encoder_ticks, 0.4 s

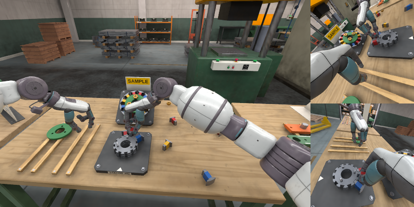R joints 96 21 -64 87 88 -69 -2, 723 146 69, -31 15 -94, 41 91 1, 0, tips 21 43 153, 24 71 155, 9 56 79. L joints 131 71 -109 101 109 -46 -29, 721 370 77, 1 -1 -100, -64 76 -1, 14, tips 21 -34 153, 23 -83 155, 9 -54 92. Torso joints 397. Base. Head 4 32. Camera 238 6 520, 85 6 -53, 7 -100 0
3141,2282,1318,3034,3052,1267,2021,0,21,43,153,24,71,155,9,56,79,3539,2860,802,3200,3288,1525,1719,14,21,-34,153,23,-83,155,9,-54,92,397,0,0,2048,2093,2411

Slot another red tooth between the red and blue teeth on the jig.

3133,2282,1315,3037,3042,1277,2017,0,26,78,137,31,38,138,9,55,80,3538,2860,803,3199,3289,1525,1718,14,21,-34,153,23,-82,155,9,-54,93,397,0,0,2048,2092,2412
